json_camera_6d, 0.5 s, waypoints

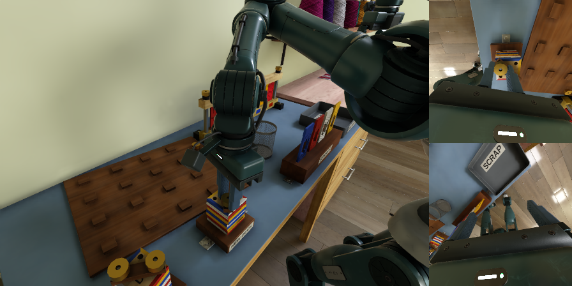R 515 -295 738, -2 84 53, 96 -14 25, 110. L 27 105 429, -2 85 53, -53 -46 71, 26. Base. Camera 439, 2 -84 -53
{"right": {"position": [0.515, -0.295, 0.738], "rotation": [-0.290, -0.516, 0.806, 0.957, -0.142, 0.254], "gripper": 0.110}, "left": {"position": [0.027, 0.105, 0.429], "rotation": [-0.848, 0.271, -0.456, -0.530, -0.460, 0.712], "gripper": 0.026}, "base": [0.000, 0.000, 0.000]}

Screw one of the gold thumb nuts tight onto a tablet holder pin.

{"right": {"position": [0.515, -0.295, 0.738], "rotation": [-0.290, -0.516, 0.806, 0.957, -0.142, 0.254], "gripper": 0.110}, "left": {"position": [0.026, 0.106, 0.430], "rotation": [-0.916, -0.227, 0.331, 0.401, -0.484, 0.777], "gripper": 0.016}, "base": [0.000, 0.000, 0.000]}
